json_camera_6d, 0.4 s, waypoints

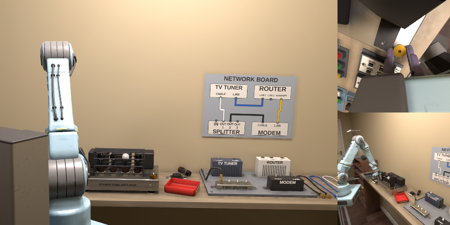R -355 240 1442, 31 86 40, 61 14 -78, 24. Base. Camera 546, 3 -99 -15
{"arm": {"position": [-0.355, 0.240, 1.442], "rotation": [0.729, -0.486, 0.483, 0.610, 0.140, -0.780], "gripper": 0.024}, "base": [0.000, 0.000, 0.000]}

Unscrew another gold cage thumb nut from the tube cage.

{"arm": {"position": [-0.355, 0.244, 1.443], "rotation": [0.729, -0.485, 0.483, 0.609, 0.139, -0.781], "gripper": 0.000}, "base": [0.000, 0.000, 0.000]}
